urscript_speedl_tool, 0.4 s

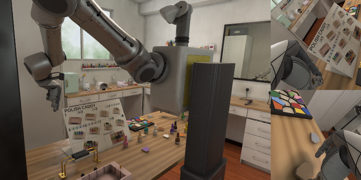R 301 523 1655, -3 100 0, -100 -3 7, 36, tips 13 15 134, 16 86 135, 7 47 80, -11 43 71. L -355 248 793, 0 100 3, 6 3 -100, 0, tips 17 -41 133, 20 -54 135, 7 -47 74, -11 -44 65. Base. Camera 579, 1 19 98, 100 -3 0

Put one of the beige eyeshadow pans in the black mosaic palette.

speedl(in_tool([-0.001, 0.000, 0.027, 0.00, 0.00, 0.07]), a=5) # right
rq_move(168) # right
set_thumb([0.000, 0.000, 0.000]) # right
set_index([0.000, 0.000, 0.000]) # right
set_middle([0.000, 0.000, 0.000]) # right
set_ring([0.000, 0.000, 0.000]) # right
speedl(in_tool([0.000, 0.000, 0.000, 0.00, 0.00, 0.00]), a=5) # left
rq_move(255) # left
set_thumb([0.000, 0.000, 0.000]) # left
set_index([0.000, 0.000, 0.000]) # left
set_middle([0.000, 0.000, 0.000]) # left
set_ring([0.000, 0.000, 0.000]) # left
set_base([0.000, 0.000, 0.000])
